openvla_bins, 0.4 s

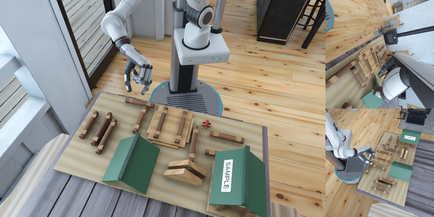R -118 -85 959, -18 96 23, 98 20 -6, 23, tips 22 35 176, 22 97 178, 9 62 105, -14 57 94, -30 56 84. Base. Camera 872, 0 -64 -77

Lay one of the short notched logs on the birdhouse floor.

136 169 136 105 137 132 43 128 128 128 128 128 128 128 128 128 128 128 128 128 128 128 128 128 128
